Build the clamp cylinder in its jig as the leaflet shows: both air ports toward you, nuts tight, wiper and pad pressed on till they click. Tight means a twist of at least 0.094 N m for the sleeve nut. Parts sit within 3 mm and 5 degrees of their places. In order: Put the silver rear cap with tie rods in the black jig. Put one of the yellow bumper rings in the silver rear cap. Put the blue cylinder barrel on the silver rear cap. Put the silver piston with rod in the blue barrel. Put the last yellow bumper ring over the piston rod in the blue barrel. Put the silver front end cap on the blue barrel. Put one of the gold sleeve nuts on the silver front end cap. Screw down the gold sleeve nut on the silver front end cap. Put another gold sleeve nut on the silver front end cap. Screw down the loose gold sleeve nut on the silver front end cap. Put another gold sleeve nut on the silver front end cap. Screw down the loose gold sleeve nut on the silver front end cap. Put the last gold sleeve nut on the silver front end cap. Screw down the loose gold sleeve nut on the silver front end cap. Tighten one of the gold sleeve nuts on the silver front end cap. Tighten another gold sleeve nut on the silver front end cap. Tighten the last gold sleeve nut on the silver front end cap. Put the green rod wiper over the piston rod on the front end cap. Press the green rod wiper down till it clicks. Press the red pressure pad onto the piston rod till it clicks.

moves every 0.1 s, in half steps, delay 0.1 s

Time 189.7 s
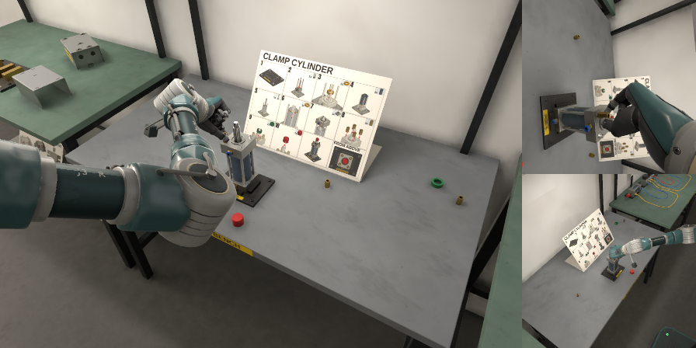C542 R469643447551586499502500600002t515535624i516558625m506545565r490541558l479540552e465597344

R500498508500612498500e410494607
R502496508498608498500e406472612
R504496506498600500500t503512496i501492497r499501499l500501499
R500496502498570498500
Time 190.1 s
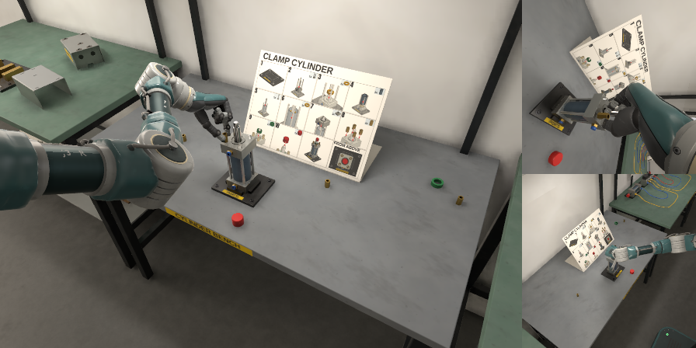C542 R469644448540586468563500578002t514534625i516557625m506545563r490541557l478541551e452596359

R496496498498534498500
hold
Rt503513496r500501500
hold
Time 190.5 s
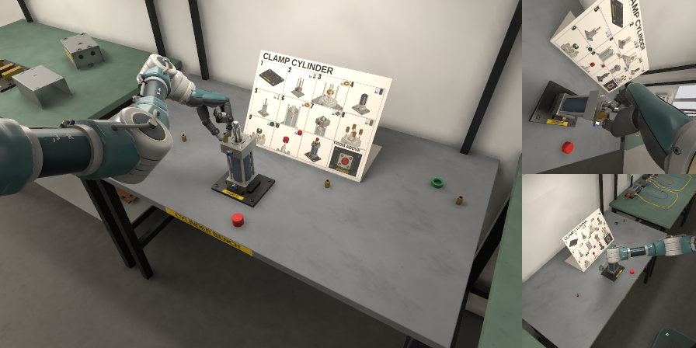C542 R469644448532586460579500562002t515534624i516557625m506545563r490542556l478542551e442591369

hold
R496498498500486500500t502508498i501495499
R496498498500470500500t500501500i500499500
R494498494500446500500t500499500i500501500
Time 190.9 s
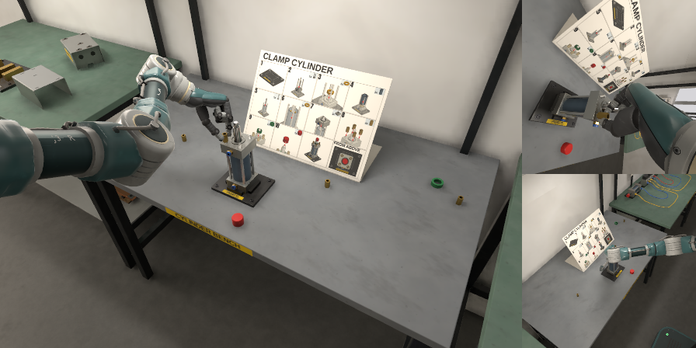C542 R469644448536586463573500569003t516533625i516558625m506545563r490543556l478542551e445593366

R494500494500426500500t500499500
R494502490500408500500t500499500i500502500e588518407
R494502488500396502500t500498500i500503500e596500404
R496502488498392502500e596482406
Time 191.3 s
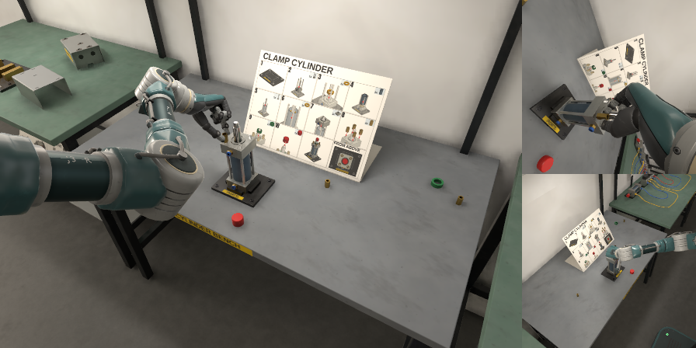C542 R468643448550585485531499595006t516531625i516560625m506545563r490543556l478542551e456597354

R498502488498394500500t500499499i500501499e585466419
R498500490500404500500i499501500m500501503r500498503l500498504
R498500492500414502500t499500500m500499504r500499503l500499503
R500500494500424504500i499502501m500497506r500498506l501498505
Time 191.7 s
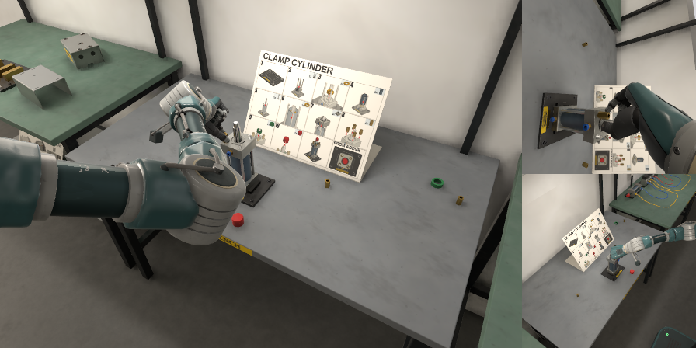C542 R468643447549585520462500593009t516530624i516562625m506545565r490541558l478540553e473591338

R502498494500436502500m500499506r500499505l501499503
R504498494500444502500m500500505r500500503
R504498496500448502500m500501504r500500502l500500502
R504498498500448502500r500500502
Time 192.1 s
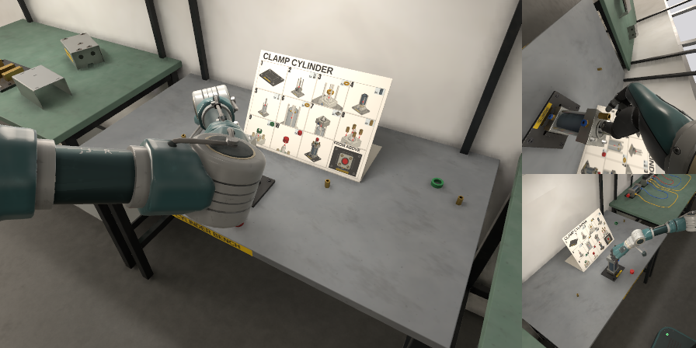C542 R468643447536585538426500567008t515530625i515564626m506543571r490541563l479539556e482580336

R502498498500444500500m500501502r500500502l500500502
R500498498500438500500r500500502e472534524
R500496498502440502500l501500502
R498500496500460502500
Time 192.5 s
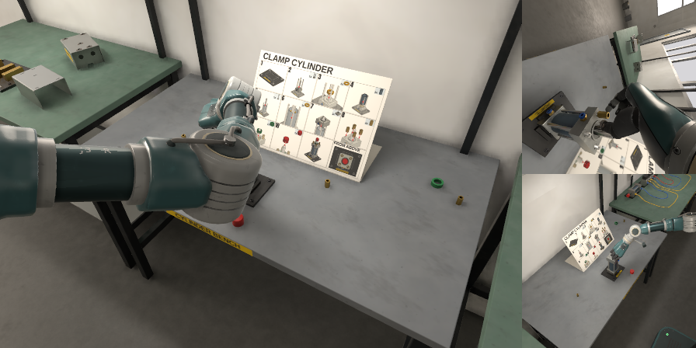C542 R469643447518585549406500534009t515530625i515564626m506544574r490540565l478539559e480581338

hold
hold
hold
hold
hold
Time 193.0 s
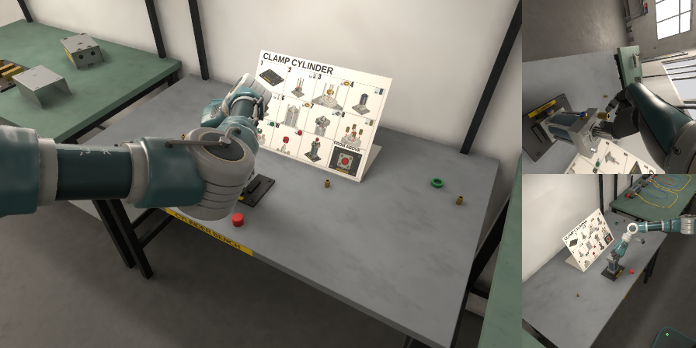C542 R469643447511585551403500522009t515530625i515564626m506544574r490540566l479539560e477583341

R498500500
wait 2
Rt500501500i500499500
R496500500502502500500t500506500i501494500
R496498500502506500500
R496498498500512500500t500505500i501494500
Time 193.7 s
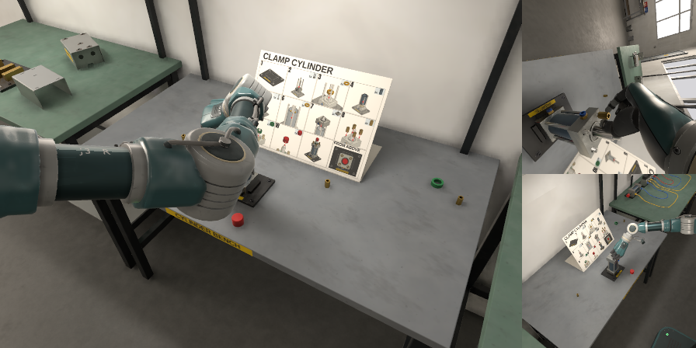C542 R469644447512585552403499524003t515534625i516560626m506544574r490540566l479539560e477583341

R494498498500518500500t500502499i500498499
R494500500500534498500t501506498i501494498r500500499l500500499
R494500500500550498500t501510496i501490496m500500497r500500497l500500497
R494498500500558500500t502513496i502488496
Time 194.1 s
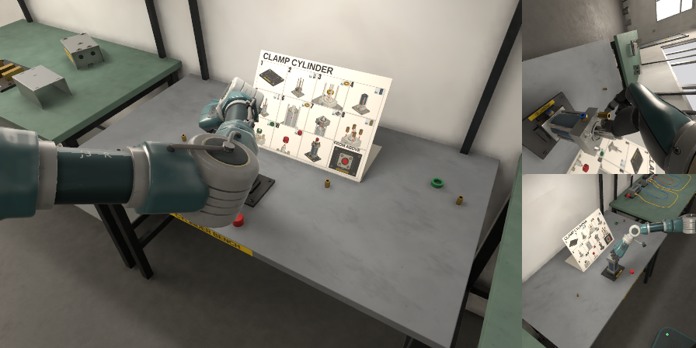C542 R469644447524585547411500545001t515535624i516559626m506544573r490540565l479539558e480582337

R492498502500556500500t502511497m500500497r500500497l501500497e508494490
R492498502500556500500t502511497m500500497r500500497e496512494
R490498502500556500500m500500497l501501498
R490498504500560500500m500500497r500500497l500500498
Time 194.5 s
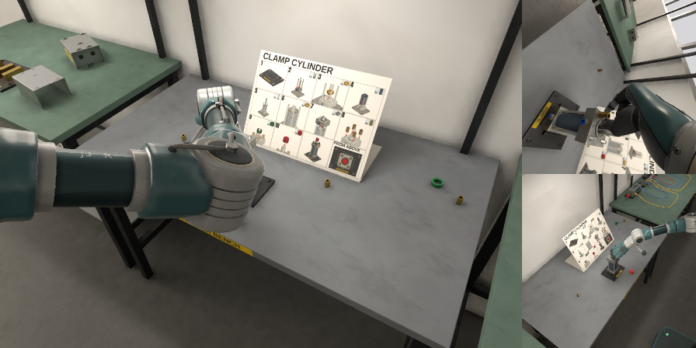C542 R469644447538585536431500572001t515535624i516558625m506544570r490540561l479539556e481582335

R492498506500570500500
R494498506502582500500m500500497r500501497l500500498
R494498508502594498500
R496498508500604498500
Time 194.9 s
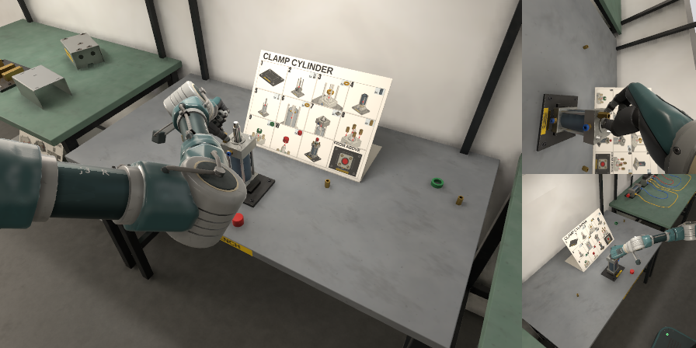C542 R469644447550586510482499598001t514535624i517558625m506544566r490541558l479540553e470595340

R498498510500610498500m500500497r500501498l500501499e408522593
R500498508500612498500e410494609
R502496508498608498500
R502496506498602500500t503513496i501491497m500501499r499501499l500501499
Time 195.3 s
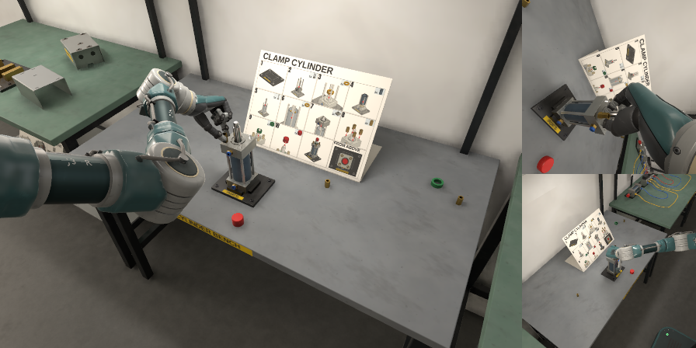C542 R469644448543586473554500584002t514534625i517557625m507544563r490542556l478541552e452596358

R500496504498574500500e427454587
R498496500498538498500
hold
hold
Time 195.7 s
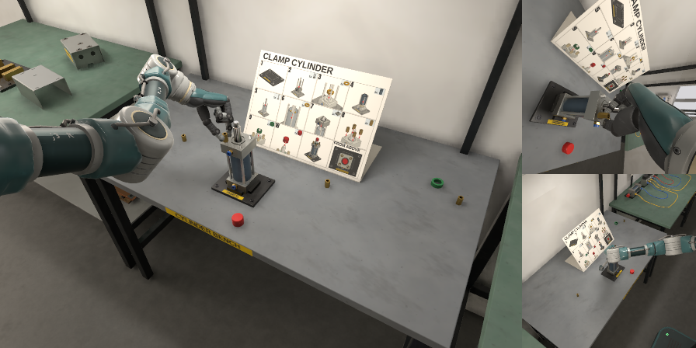C542 R469644448531586459579500562002t514534625i516557625m507545562r490542556l478542551e443591369

hold
R496498498500486500500t502509497i501494498
R494498498500470500500t500503499i500498499
R492498494500446500500t500499500i500501500
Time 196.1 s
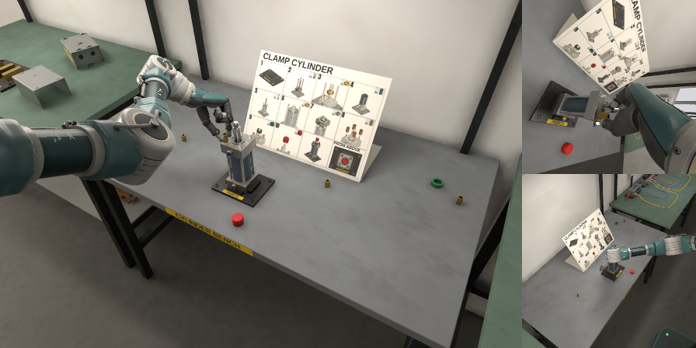C542 R469644448534586461575500566003t515534625i517557625m507545562r490542556l478542551e444591368

R492498494500424500500t500499500i500501500
R494500490498406500500t500499500i500502500e589514409
R496502488498398500500t500498500i500502500e594498406
R496502488498392500500t499497500i499504500e592482407
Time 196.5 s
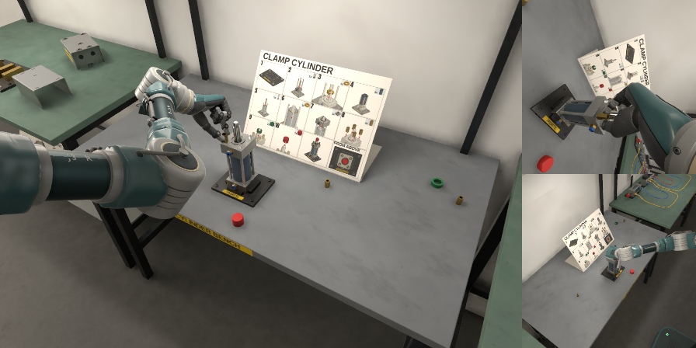C542 R469643448551585489522500598007t515531625i516560625m507545562r490542556l478542551e462596350

R496502488500392502500t499497500e585466417
R498500490500404502500m500500502r500499502l500499501e573452439
R500500492500416502500t500500499m500499505r500499504l501498503
R498500494500424502500m500497506l501498505
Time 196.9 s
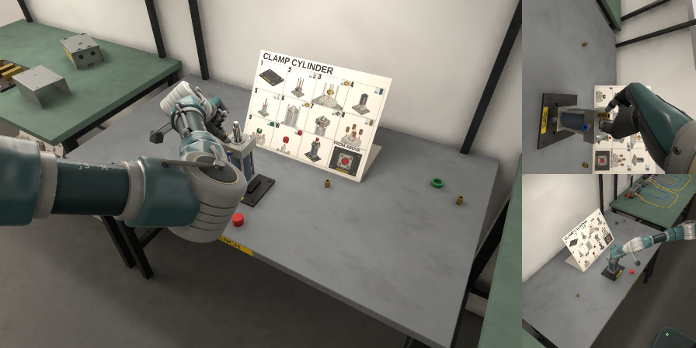C542 R468644447548585523456500590011t515528625i516563625m507545565r490541558l478540552e477587337

R502500494500434502500t501501500m500499504r500499506
R504498494500444502500t500501500m500500502
R504498496500450502500m500500502r500499505l500500502
R504498496500450502500m500500502r500500502
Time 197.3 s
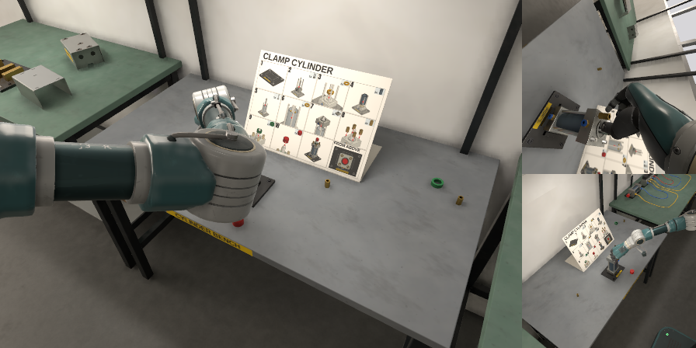C542 R468644447534585540423500564009t515529624i516564625m507543569r490540564l478539557e483577337

R502498498500446502500m500500502r500500502l500500502
R500498498500438500500m500500502e472538520
R498498498500438500500m500500502l501500502
R498498498500458502500m500500502
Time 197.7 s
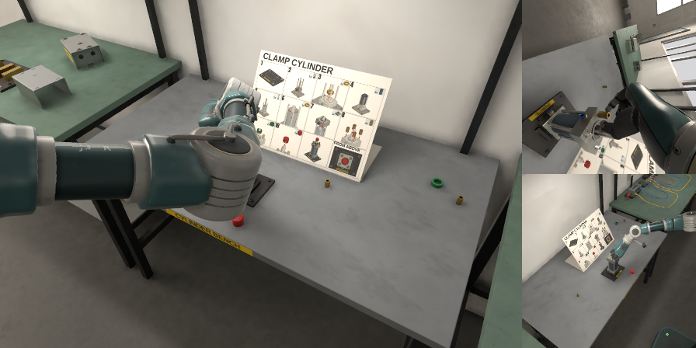C542 R469644447518585549406500534009t515530624i516564625m507543571r490540566l478539559e480580338

R498496500m499500502
hold
R498500498500500498500m500501502
Rm500501501
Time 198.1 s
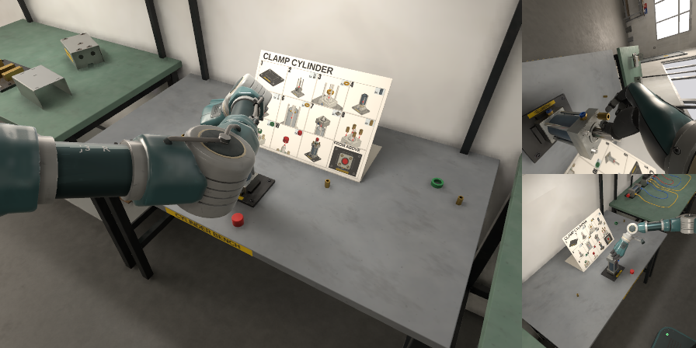C542 R468643447511585551403499522008t515530624i516564625m506543573r490540566l479539560e478582342

hold
R498498498500502500500t500505500i500495500
R498498498500504500500
R496498498500508500500i500495500
R494498500500514498500t500504500i500498500
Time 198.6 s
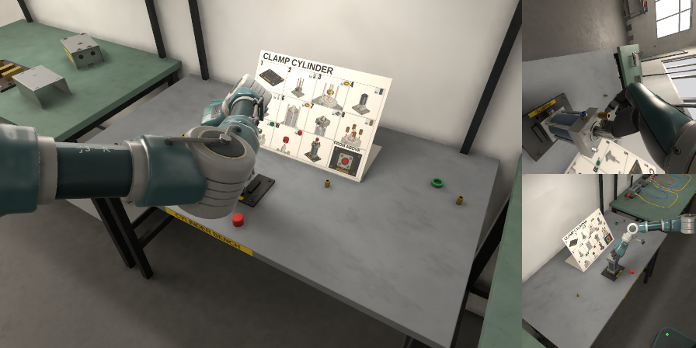C542 R469644447513585551403499525003t515534624i516560626m506544574r490540566l479539560e478582341

R494500500500526498500t500502499i500497499
R494500500500542500500t501506498i501493498m500500498r500500498l500500499
R494500500500552500500t501510496i502489496m500500497r500500497l500500497
R494498500500556500500t502511497i502488496m500500497l501500497
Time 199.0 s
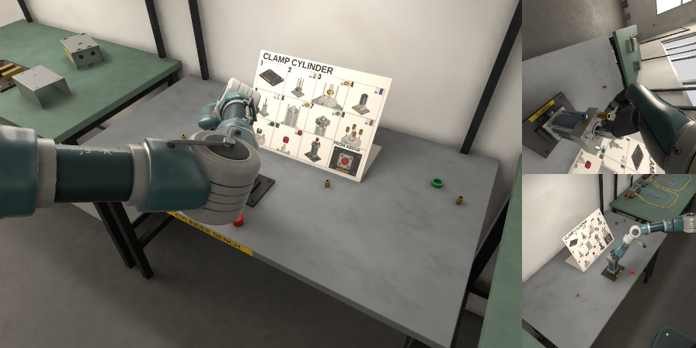C542 R469644447523585547410500544002t515535624i516559626m506544573r490540565l479539559e480581338

R492498500500554500500m500500497r500500497e506496490
R492498502500554500500m500500497r500500497l501501498e492520494
R492498502500554500500m500500497l500500498
R492498504500560498500m500500497r500500497l500500498
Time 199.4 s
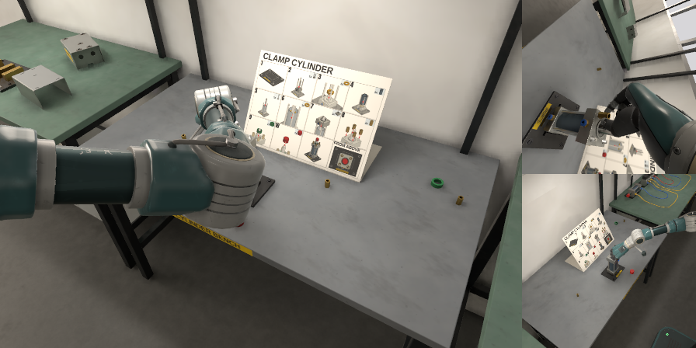C542 R468644447540586533436500577001t515535624i516558625m506544569r490540561l479540555e480583336

R492498504500572498500m500500497l500500498
R494498506502584498500t502511496m500500497r500501497l500501498
R496498508502596498500
R498498508500606498500m500500497r500501498l500501498
